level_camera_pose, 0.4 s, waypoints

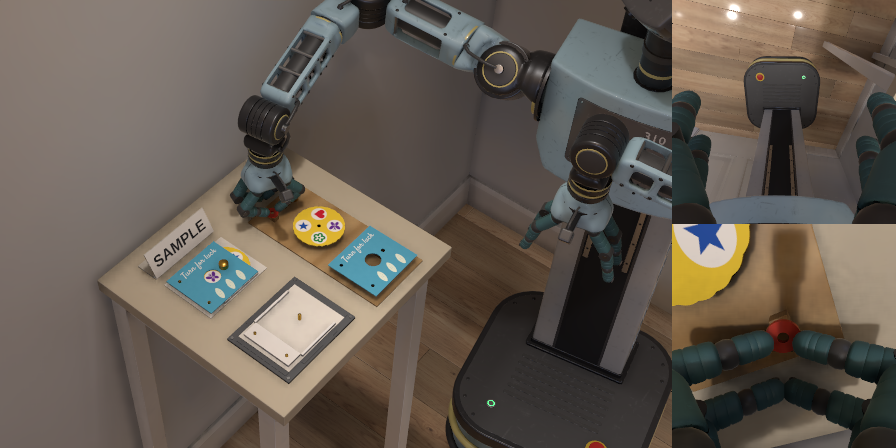R -93 1494 1338, 0 100 0, -88 0 -48, 10, tips 19 -13 108, 19 13 108, -19 7 108, -19 -7 108. L 381 1292 1085, 0 100 0, -88 0 47, 112, tips 19 66 131, 19 -66 131, -19 -66 131, -19 66 131. Base. Camera 1496, 1 75 66, 100 -2 0
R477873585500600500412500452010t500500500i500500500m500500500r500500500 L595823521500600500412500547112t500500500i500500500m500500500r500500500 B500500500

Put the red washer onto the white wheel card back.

R477871585500600500412500452000t500502499i500497498m500498499r500502499
